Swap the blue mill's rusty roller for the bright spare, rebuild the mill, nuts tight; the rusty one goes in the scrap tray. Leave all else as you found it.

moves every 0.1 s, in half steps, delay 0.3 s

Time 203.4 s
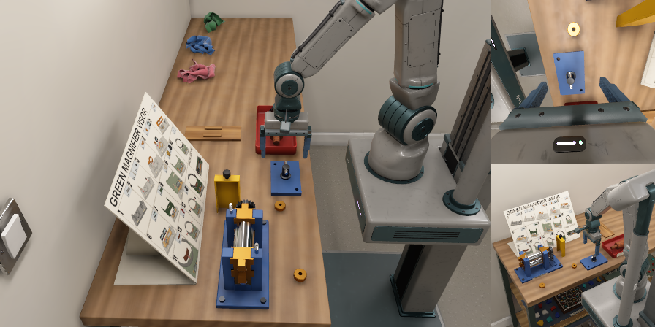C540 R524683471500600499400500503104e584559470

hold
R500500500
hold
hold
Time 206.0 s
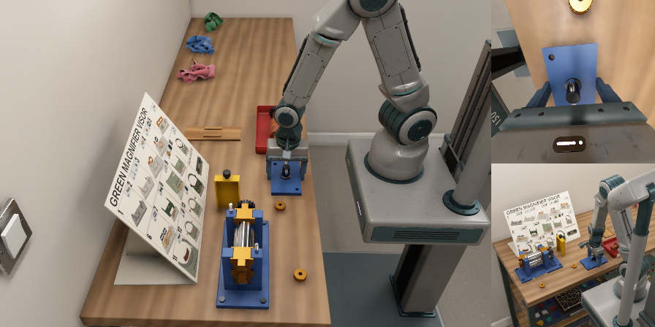C540 R526707474500600500400500504086e561567465

R497482499
R498462497
R493432481
R487406461
R476400440
R470408427
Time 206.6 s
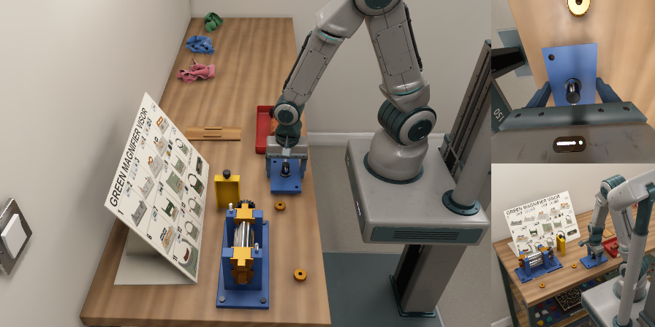C540 R526703474501600500400501504086e564566465

R468422416
R467428412
R468434409
R465436408
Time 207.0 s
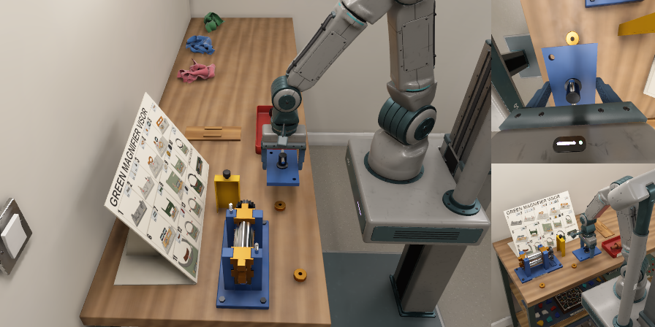C540 R521686462501600501400501504086e578561464

R463442405
R462446403
R463450402
R463452402e481514455
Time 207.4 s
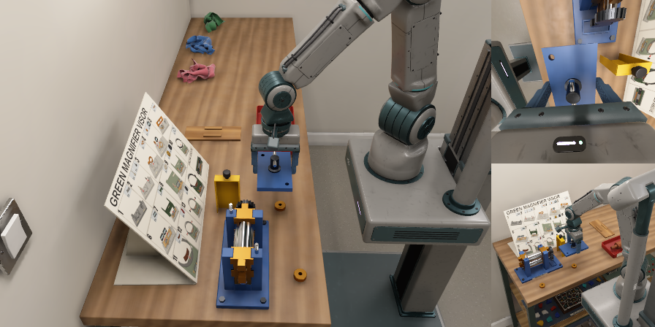C540 R514674444501600501400500504086e582561462

R462454401
R463458398
R463466398
R462474401
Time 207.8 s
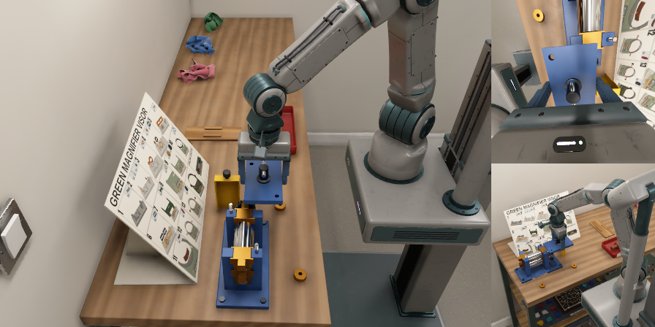C540 R507665424501600501400501504086e578563455

R466488410
R472500427
R484510456
R491510479
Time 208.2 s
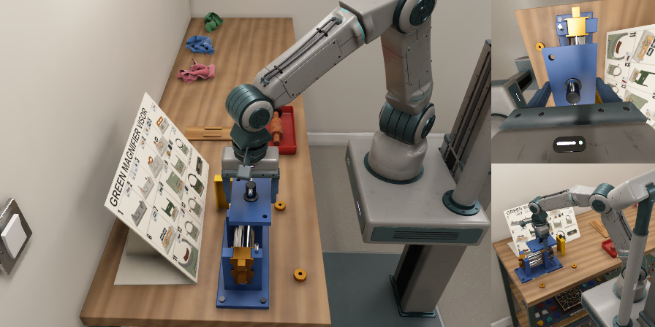C540 R499660404501600501400500504086e572567445

R498504497
hold
hold
hold
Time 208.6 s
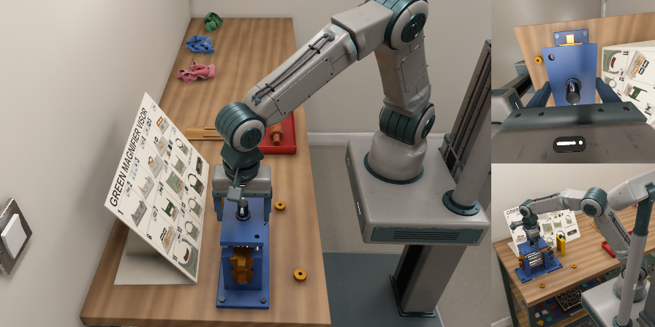C540 R496664395500600501400500504086e566572438

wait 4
R504492502
hold
hold
hold
R501498502
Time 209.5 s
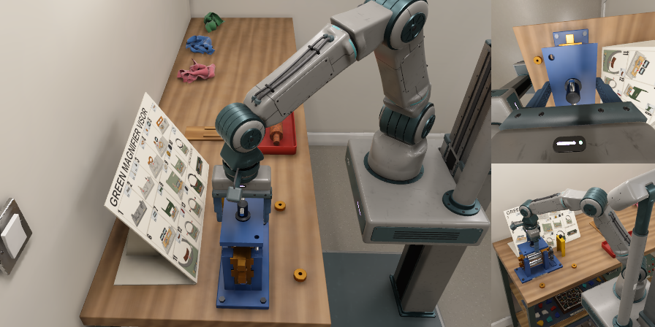C540 R496664395500600501400500504086e566572438

R501506502
R501512502
R500510500
hold
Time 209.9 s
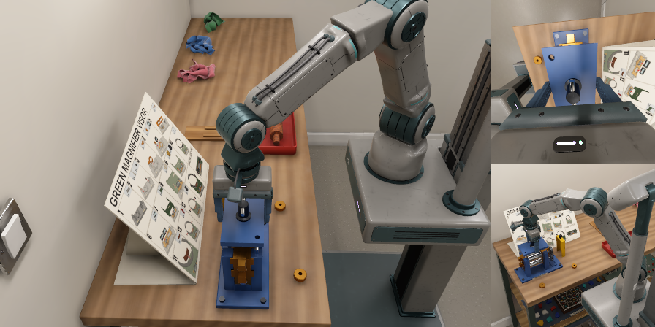C540 R496664396500600501400500504086e566572438

hold
hold
R501500502498496501500
R501508502498494501500
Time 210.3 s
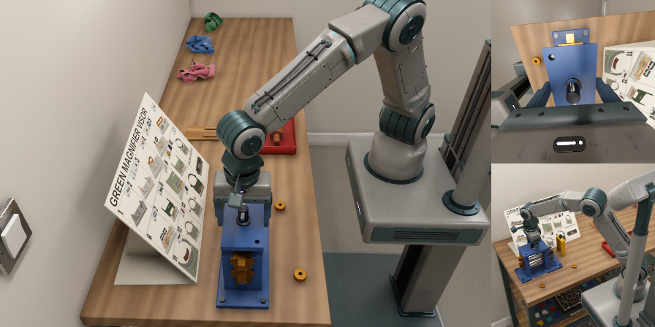C540 R496667395500600501400500504086e566573437

R503512501500496500500
R503508501502500499500
R503506501502504499500
R503504501500508500500
R501506502
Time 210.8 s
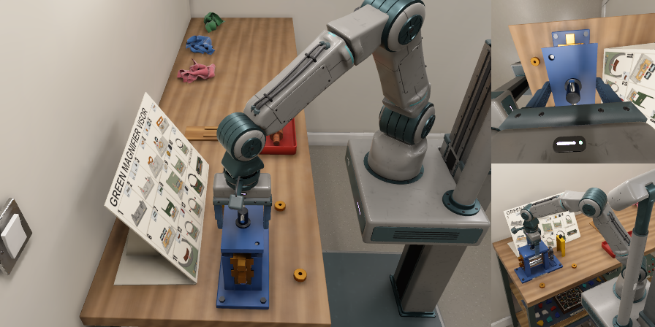C540 R496669395500600499400500502086e565573437

R503506501500500500500
R503500501500498500500
R503496501
hold
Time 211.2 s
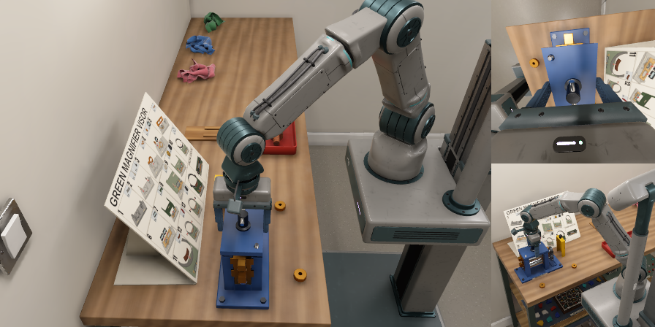C540 R496672395500600500400500505086e564574436

R501494502
hold
hold
R500500500497500499518
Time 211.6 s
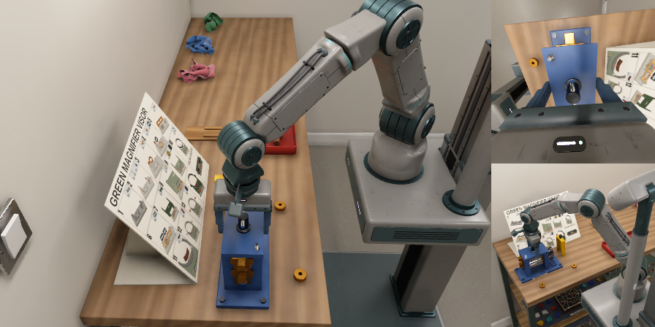C540 R496673395500600501400500504086e564574435

hold
R501502502
hold
R501490502
R501470502
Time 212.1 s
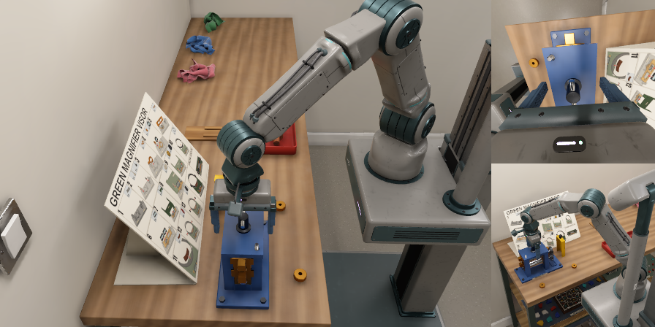C540 R496673395500600500400500504104e564574436

R500446500e519488507
R500426500
R512422497500500500460
R530434495500500500460
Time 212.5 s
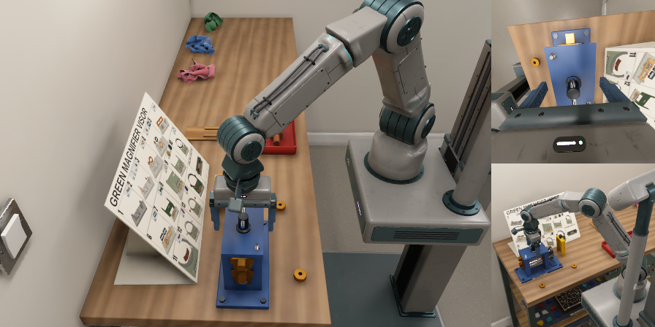C540 R496669395500600500400500504104e564574436

R558460491500500500460
R585490484500500500478
R597520481
R592548481
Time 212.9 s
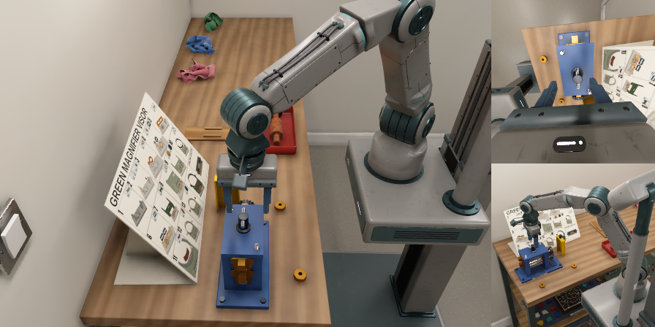C540 R500656395500600499400500504064e570570440

R578570485502500499500
R565586487
R548596490
R535604492e491518460
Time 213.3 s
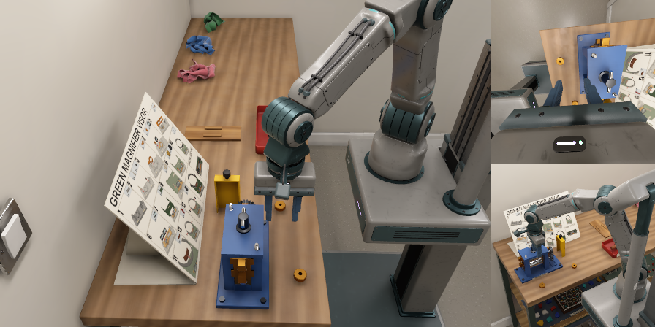C540 R518661391500600500400500504042e579566443

R523602495
R515592497
R507570500
R501546502
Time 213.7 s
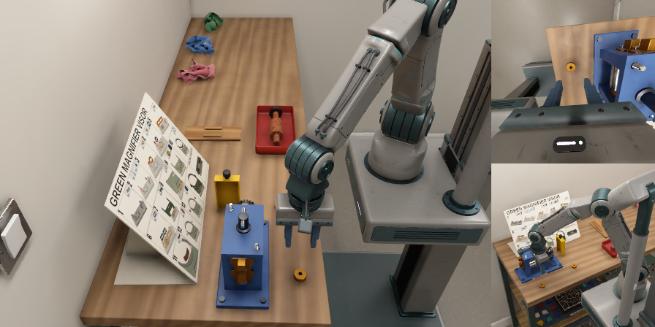C540 R527680389500600500400500504042e579567439

R500524500
hold
hold
hold
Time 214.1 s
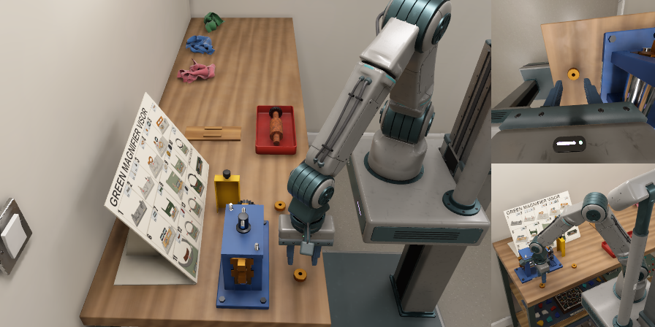C540 R528693389500600500400500504042e575572432

R500500500
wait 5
R499500498
hold
hold
hold
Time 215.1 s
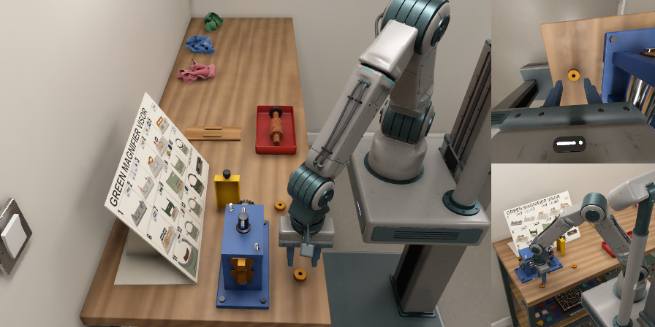C540 R529694389500600500400500504042e574572431

R498516501
R497534499
R497548499
R500546500
R500540500
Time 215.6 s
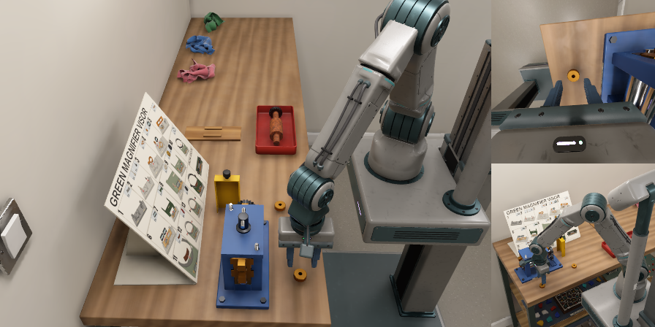C540 R528695389500600500400500504042e574573431

R500534500
R500522500
hold
hold
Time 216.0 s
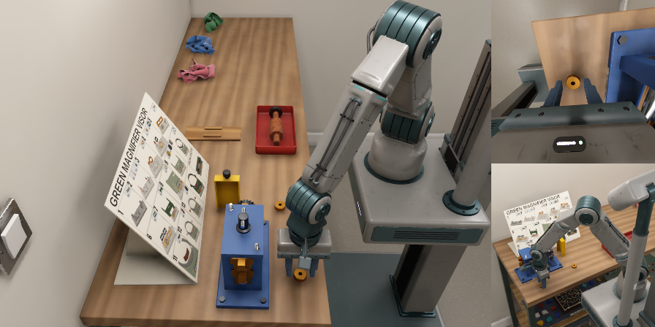C540 R528703389500600500400500504042e570577426

R500498500500500500460
R500498500500500500460
R500498500500500500471
hold
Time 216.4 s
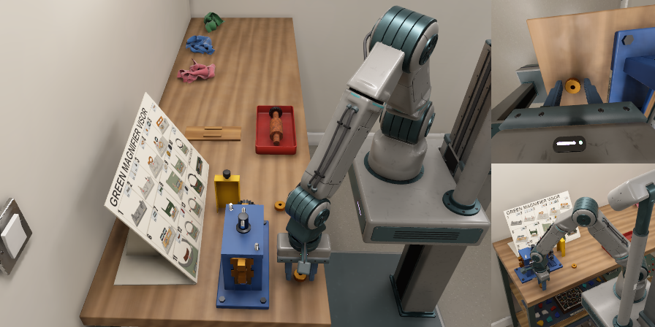C540 R528707389500600500400500504042e568578425

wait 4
R498480501500496500500
R496458500500488500500
R489434498500460500500
R483424496500428500500e510472541
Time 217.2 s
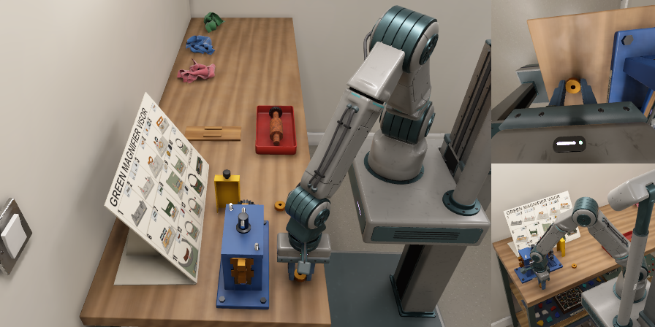C540 R528706389500600500400500504029e569578425

R474420493500406500500
R470420491500398500500
R466422491500394500500
R463424490500392500500
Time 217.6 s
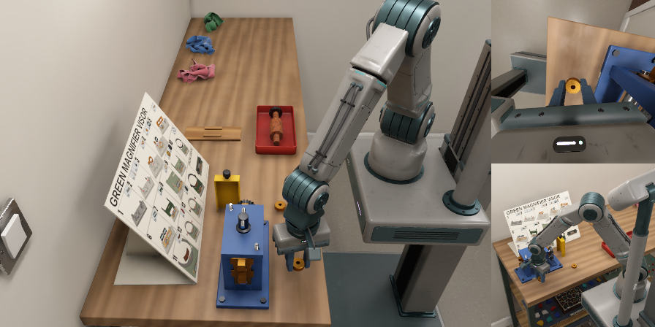C540 R526693388500600500405500470029e570574431

R460426490500394500500
R458430487500394500500
R455432486500394500500e484502515
R455432486500394500500
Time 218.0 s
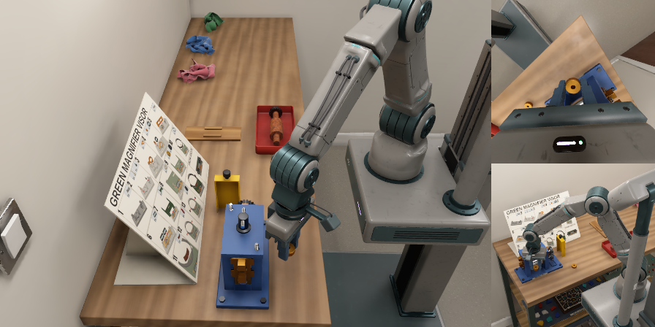C540 R519678386500600500449501414029e569570439

R453436485500406500500
R451446486500422500500
R462476489500452500500
R477506494500478500500
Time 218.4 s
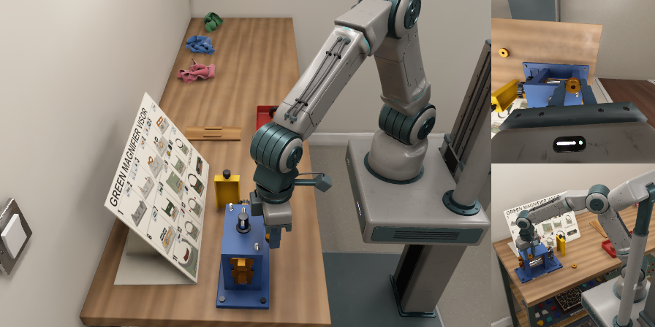C540 R510664383500600501519501402029e565571443

R491524497498494501500
R497524499
R500516500
hold
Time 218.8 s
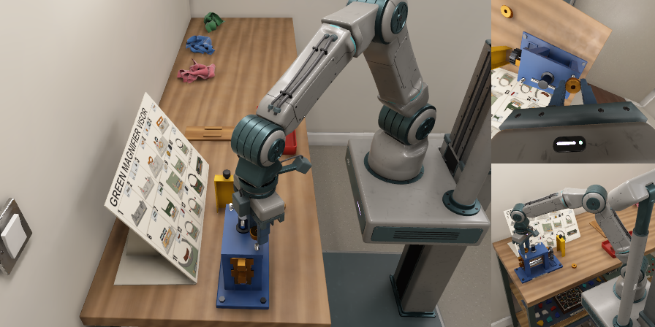C540 R503661381500600501547501412029e560573443

hold
hold
hold
R501506502
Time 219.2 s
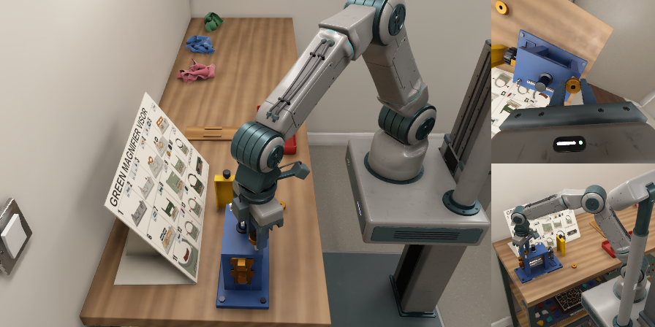C540 R503664381500600500547500412029e559574442

R501512502
R501516502
R500514500
R500510500
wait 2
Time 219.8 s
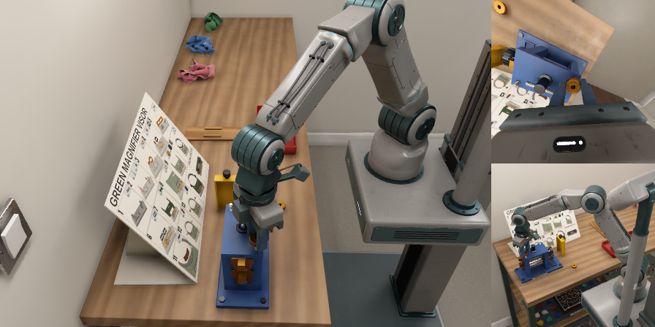C540 R503666381500600500547500412029e558574442

R501498502
hold
R500500500
R500506500
R500510500
R500510500
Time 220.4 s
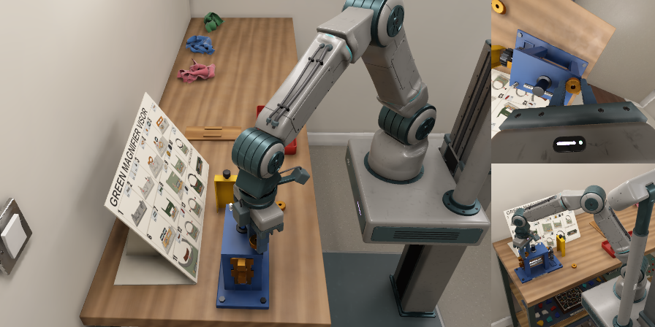C540 R503667381500600500547500412029e558575442

R500508500
hold
hold
R502504499500526500500
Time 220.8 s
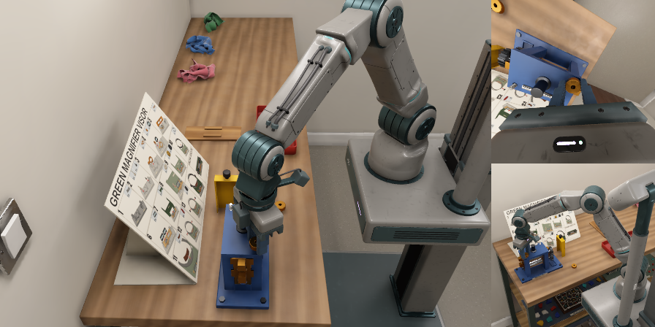C540 R503668381500600500547500412029e558575442

R502504499500556500500
R502504499499590498500
R502504499499610498500e521498477
R502504499500622500500
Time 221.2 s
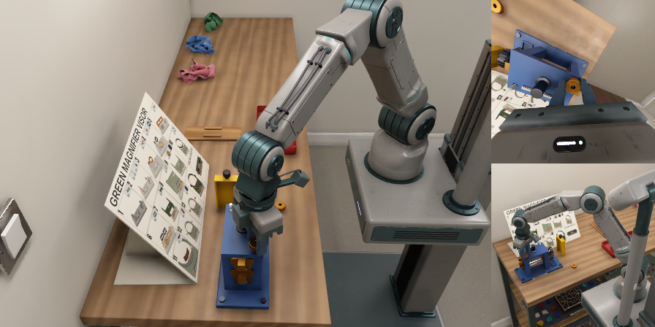C540 R503669381500600500546500411029e558575441

R501504497500626500500
R501504497499628498500
R501504497499628498500
R501504497499626498500
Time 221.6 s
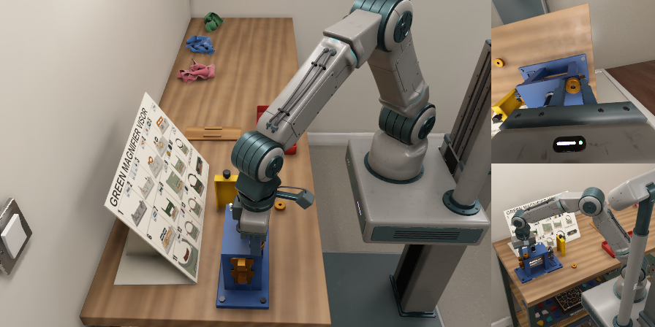C540 R503669381500600500475500403029e561575438

R501504497500626500500e522504474
R501504497500626500500
R499504498500628500500
R499504498500626500500
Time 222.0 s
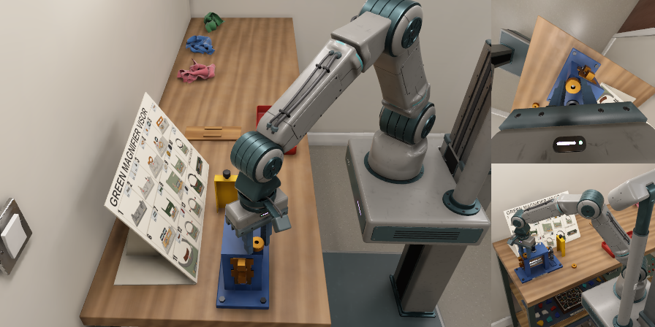C540 R503669381500600500415500448029e564575434

R499504498500626500500
R499504498498626501500e520506473
R499504498498628501500
R499504498500628500500
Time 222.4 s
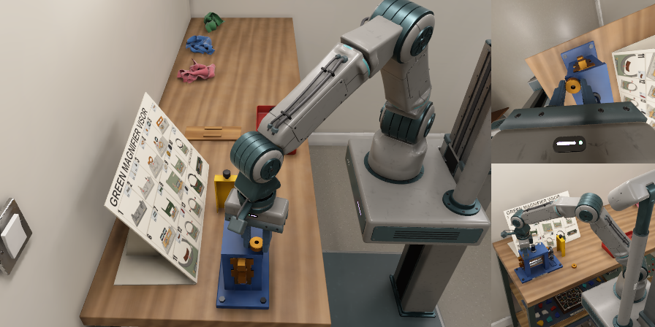C540 R503669381500600501408500540029e568576429

R500504500499628498500
R500504500500626500500e522512472
R500504500500626500500
R502504499500626500500
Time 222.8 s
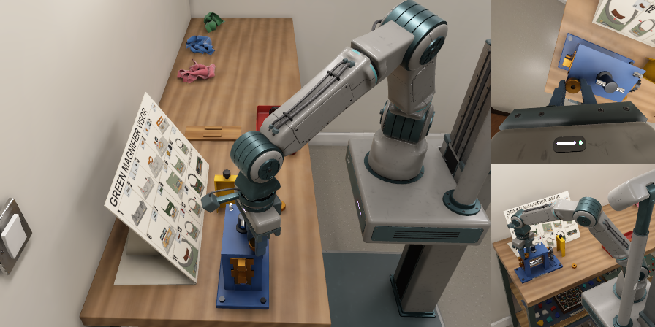C540 R503669381500600500461500592029e572577425

R502504499500628500500
R502504499500628500500e523518466
R502504499500626500500
R502504499500626500500
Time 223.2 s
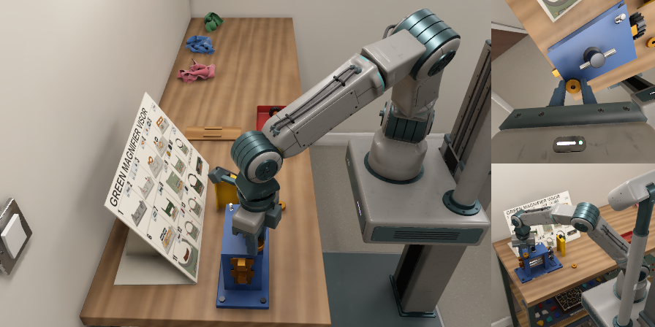C540 R503669381500600500554500584029e576579419

R502504499499624498500e522522464
R502504499500606500500
R502504499500580500510
R502504499500546500509
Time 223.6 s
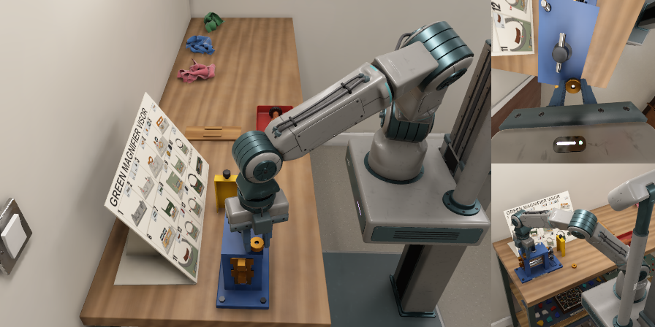C540 R503669381500600500599500514029e580582413

hold
R500500500500504500500
R500500500500496500500
R500500500500474500500
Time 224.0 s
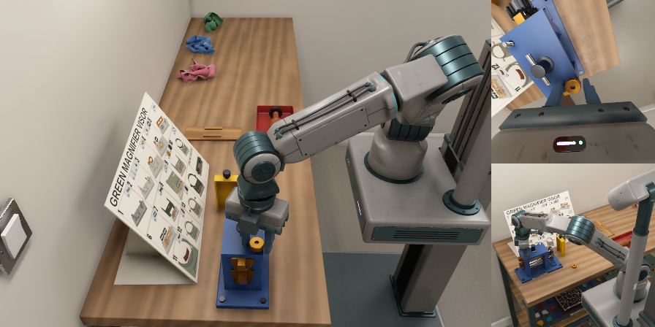C540 R503669381500600500591500458038e583585409

R499500498500444500500
R500498500500412500500
R500498500500388500500
R500500500500376500500e482480531
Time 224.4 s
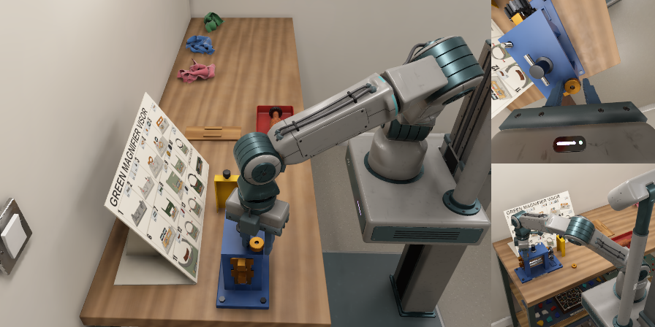C540 R503669381500600500591500459038e583585409

R498500501498372501500
R500500500500372500500
R501498502500372500500
R500498500500372500500e481488526
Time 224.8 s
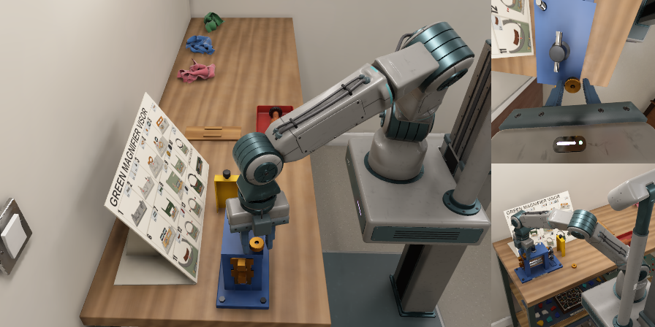C540 R503669381500600500598500521038e579582414

R498500501500372500500
R500500500500374500500
R501498502500374500500
R501498502500372500500
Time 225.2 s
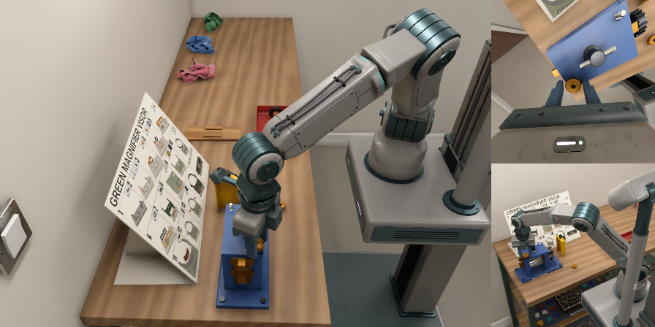C540 R503669381500600500536500593038e575578421

R498498501500372500500
R498500501500372500500e484496520
R500500500500372500500
R502500499500372500500
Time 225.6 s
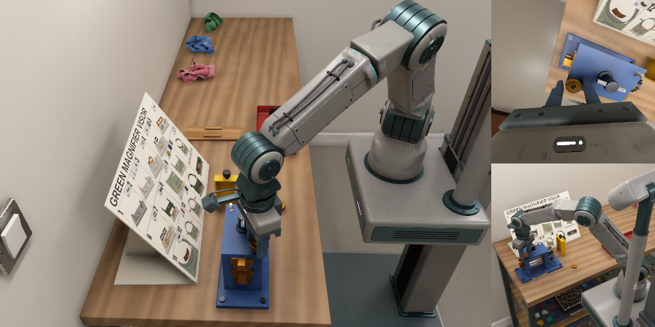C540 R503669381500600500461500592038e571576426

R500500500500374500500
R498500501500374500500
R501500502500372500500
R500498500498372501500e486498519
